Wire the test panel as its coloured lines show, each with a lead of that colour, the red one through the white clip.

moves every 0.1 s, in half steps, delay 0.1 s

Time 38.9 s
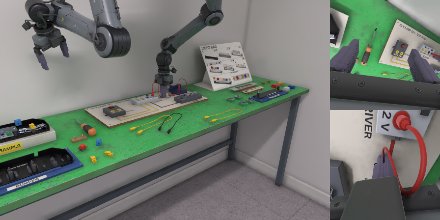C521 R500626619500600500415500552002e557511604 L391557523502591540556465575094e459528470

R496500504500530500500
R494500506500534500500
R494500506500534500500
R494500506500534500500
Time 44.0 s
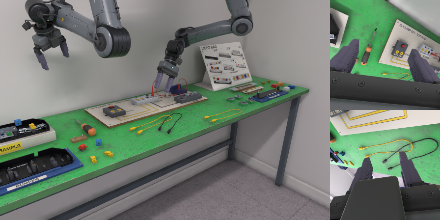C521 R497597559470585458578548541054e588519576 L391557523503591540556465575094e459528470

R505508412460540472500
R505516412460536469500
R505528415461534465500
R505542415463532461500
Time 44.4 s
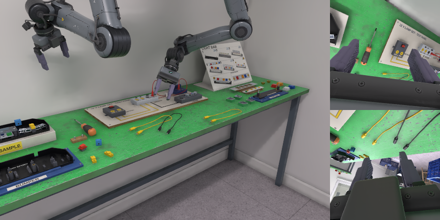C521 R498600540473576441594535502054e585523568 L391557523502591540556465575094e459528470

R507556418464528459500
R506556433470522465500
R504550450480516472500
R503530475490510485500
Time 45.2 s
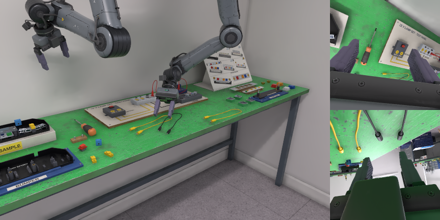C521 R499614521480565426597500474054e573530559 L391557523503591540556465575094e459528470

R499500501500500500500
hold
hold
R494516492508496497472
R490532485516492496500
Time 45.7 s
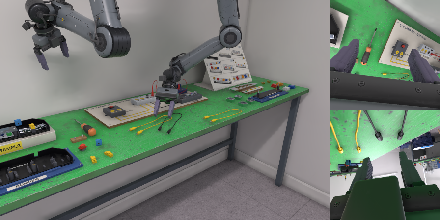C521 R499614521481565427597500475054e572531559 L391557523503591540556465575094e459528470

R487538479517492497500
R491538483516494498500
R496534487510496498500
R497530492504498499472
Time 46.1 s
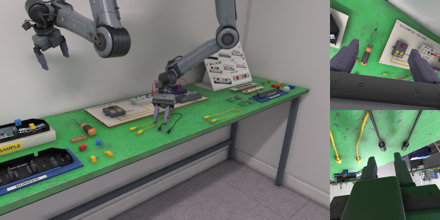C521 R497623517487573433598500480026e567532556 L391557523502591540556465575094e459528470

R497516497
hold
R501504501
R499500501501502499500
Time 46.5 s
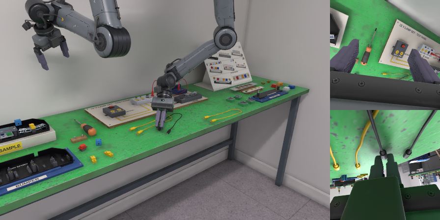C521 R496625516487574434598500481011e566532556 L391557523503591540556465575094e459528470

R489482509501512499500
R478464517501526501500e538490495
R469470529500542500500
R458486537500554500500
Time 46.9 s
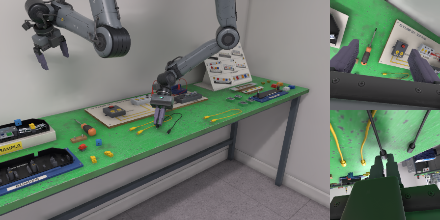C521 R493621519479575437595500468011e572531554 L391557523503591540556465575094e459528470

R455502537499554501500
R462514533500546503500
R473526524501532501500
R485532513500520500510
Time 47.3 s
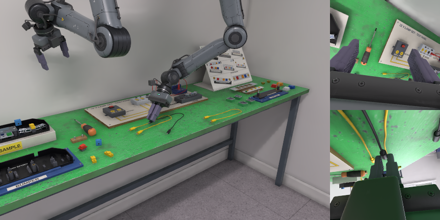C521 R485621526459574447578500438011e576530549 L391557523503591540556465575094e459528470

R492522506500510500500
hold
hold
R500496500
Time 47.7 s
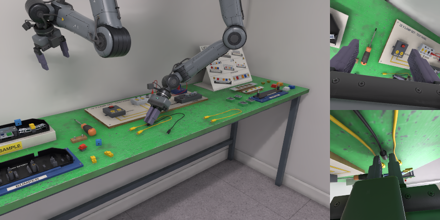C521 R483626528454574452572500431021e575531546 L391557523503591540556465575094e459528470

R501476499
R500456492499496501533
R488452463493486507500
R477460435487476510500
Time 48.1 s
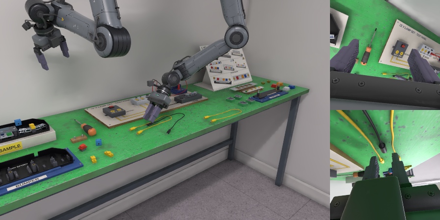C521 R483619526454573450574500433042e577530546 L391557523503591540556465575094e459528470

R474472432486476511500
R482484446487480510500
R494494472493488504500
R497498492
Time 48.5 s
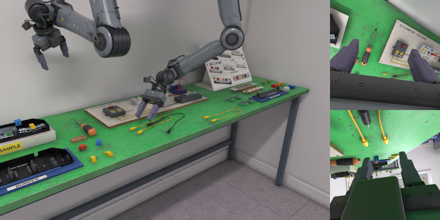C521 R478614513458565436584500445054e570532546 L391557523502591540556465575094e459528470

hold
hold
R496516493500500500481
R493532485
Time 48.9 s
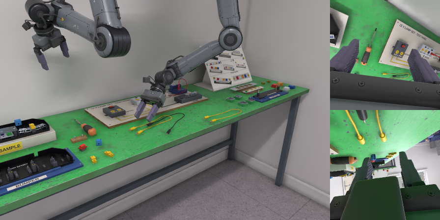C521 R478614513459565436584500446054e570532546 L391557523503591540556465575094e459528470

R490538482
R491540483499500499500
R494536489e472506506
R496530493
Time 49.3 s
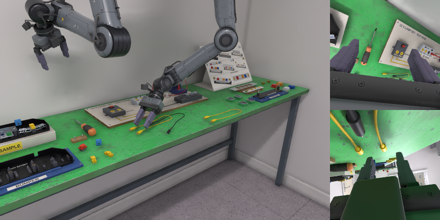C521 R476623509459564435584499446035e563534546 L391557523502591540556465575094e459528470

R499520499
R499510499500500500466
hold
hold
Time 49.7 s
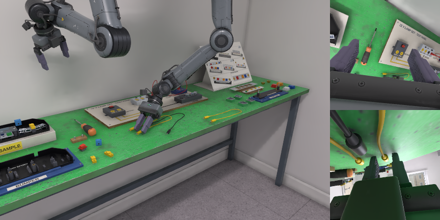C521 R475626509459564435584500446021e560534546 L391557523502591540556465575094e459528470

hold
R504498499501500501500
R503472506506500506500
R496442518511498514500
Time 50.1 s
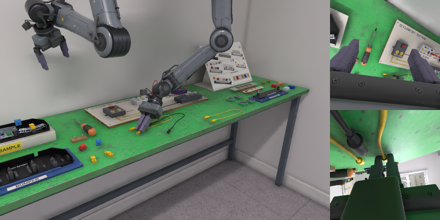C521 R475626509458564436584501446011e564534546 L391557523503591540556465575094e459528470

R492422537523496525500
R489414551532496534500
R489428562540496536500
R485450572549496536500
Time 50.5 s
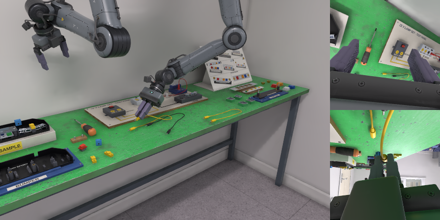C521 R474611516449566445583523450011e576530545 L391557523503591540556465575094e459528470

R484470579554494533500e547478515
R485482581556494529500
R487490585558492523500
R488494584561492515500
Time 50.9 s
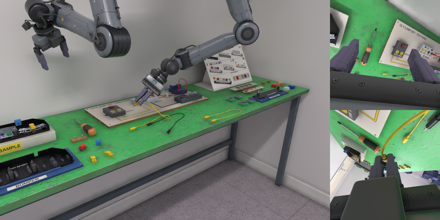C521 R471603533434569470575559471011e587526548 L391557523503591540556465575094e459528470

R490494585562492508500
R490492585562492502500
R491494586562490496500
R491494586562488491500e487506516
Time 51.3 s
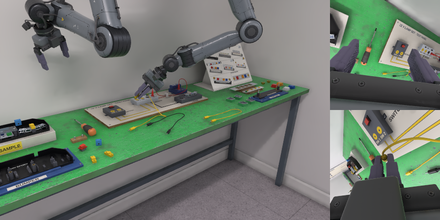C521 R469601552430572498571570507011e589524549 L391557523503591540556465575094e459528470

R493492588561488484500e479510519
R494492586558488478500e472512517
R494496586555488472500e462516519
R494504584552488467500e452518523
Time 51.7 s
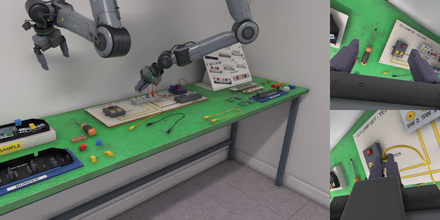C521 R467599571438574525576549542011e585526553 L391557523502591540556465575094e459528470

R492520576543486464500
R491536564536488466500
R492546545527492473500
R493548527515494481500
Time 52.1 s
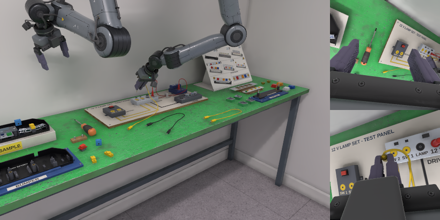C521 R466604588454576545579511561011e574530558 L391557523502591540556465575094e459528470

R497530511507496490500
R500510503
hold
R500500500
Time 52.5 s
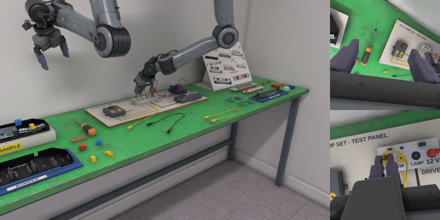C521 R465610591459577550577500564011e567532559 L391557523502591540556465575094e459528470

hold
R500506500
R500518500
R500524500
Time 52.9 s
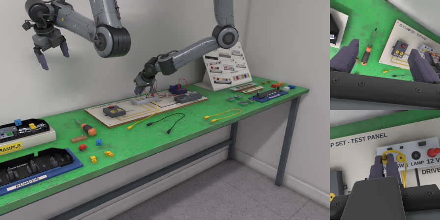C521 R465611592459577550577500564011e567532559 L391557523503591540556465575094e459528470

R500518500
R500514500
R501516499
R503518497
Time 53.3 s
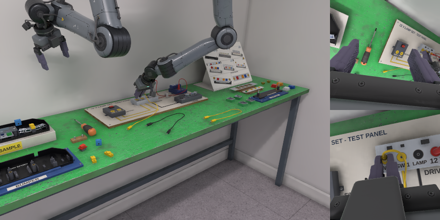C521 R465615592459576550577500564011e565532558 L391557523502591540556465575094e459528470

R504518496
R506518494
R507522493
R508524491
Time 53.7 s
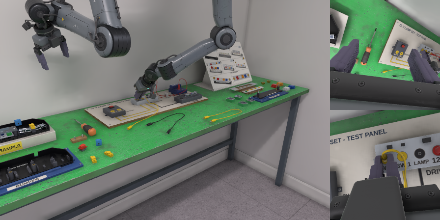C521 R465617591458575551577500563011e564532557 L391557523502591540556465575094e459528470

R508520491
R508522491
hold
R510520493
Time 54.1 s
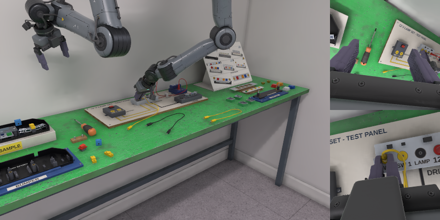C521 R465618591458575551578501563011e564533557 L391557523502591540556465575094e459528470

R507512496
R504506499
R503500500
R503498500
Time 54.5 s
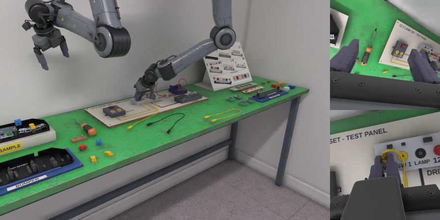C521 R465618591459576550577500564011e564533557 L391557523502591540556465575094e459528470

hold
hold
R503498500499500499512
hold
hold
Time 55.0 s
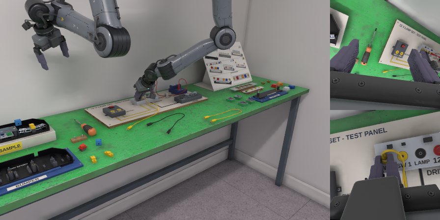C521 R465618592459577549577501564011e564533557 L391557523502591540556465575094e459528470

R503498500501502499500
hold
R500500500500500500500
R506490491e510498507
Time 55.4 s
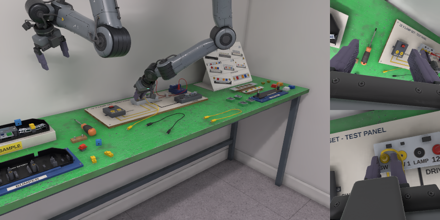C521 R465618591460577550577500563023e564533557 L391557523503591540556465575094e459528470

R520472477
R529454461496500504500
R529438447492502511500
R518432442482506521500
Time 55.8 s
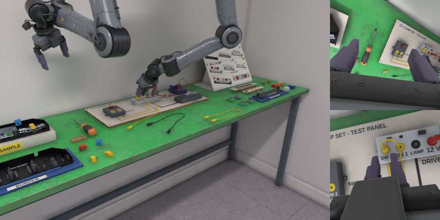C521 R470610585458577548578503563023e570531557 L391557523503591540556465575094e459528470

R502434441469510531500
R492446445459510536500e559476499
R487460445452510535500e550476506
R488476446449508529531e537480505
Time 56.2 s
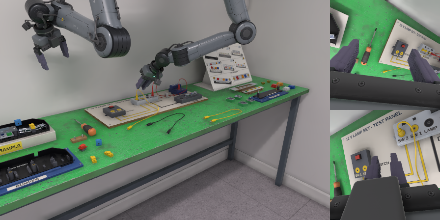C521 R469596571441575529576541550023e586525555 L391557523503591540556465575094e459528470

R488486444448508525500e527484504
R491494444445508519500
R492500445444506512500
R492504445442506505500
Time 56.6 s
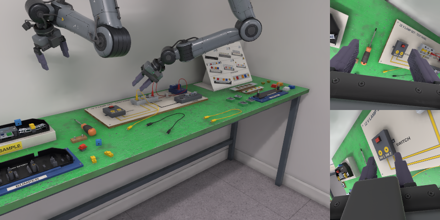C521 R467594560431572507571565526044e590523555 L391557523503591540556465575094e459528470

R492506445442506499500
R495508445442506494500
R497510446442504488500
R497514449445504482500e458518517
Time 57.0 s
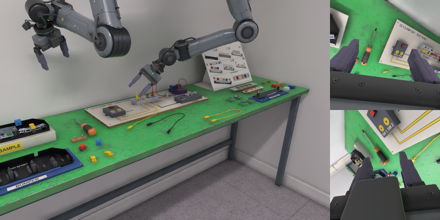C521 R466595547432570478573568493054e588525556 L391557523502591540556465575094e459528470

R497516449446504478500
R498522448449502472500
R499528449451502467500
R498538451456502462500
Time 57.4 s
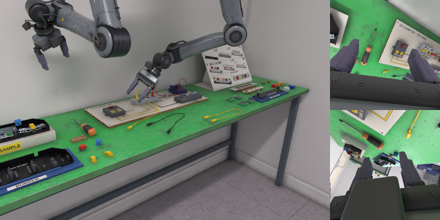C521 R466600535446567449584541464054e574530559 L391557523502592540556465575094e459528470

R501550450460502458500
R501554456467500459500
R502552466476500465500
R501538479484500476500
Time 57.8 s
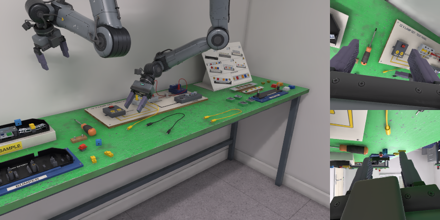C521 R466611525464565432590505457054e555533560 L391557523502592540556465575094e459528470

R501518490
hold
hold
hold
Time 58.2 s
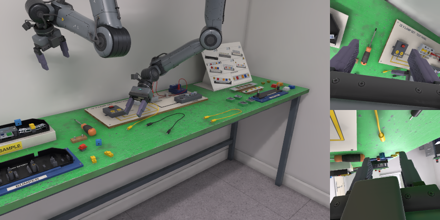C521 R466614524467564431590500457054e552534560 L391557523503591540556465575094e459528470

hold
R497516494501500499481
R493534487
R490540482
R490540482
